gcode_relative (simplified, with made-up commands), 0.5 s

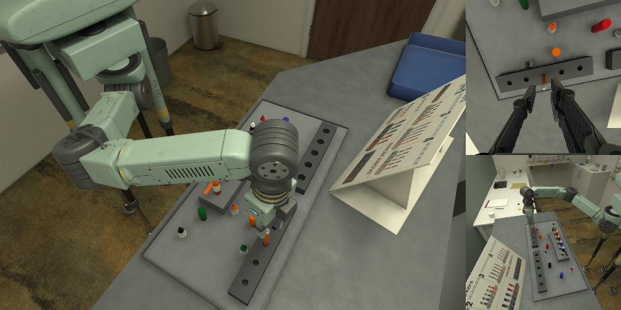R 787 -44 144, 0 0 -100, 0 100 0, 25. Base. Camera 934 -261 707, -46 42 -78, 73 69 -5

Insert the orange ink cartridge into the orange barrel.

G91 G1 X0.2 Y1.1 Z-19.5 A0.0 B0.0 C0.0 S0.2
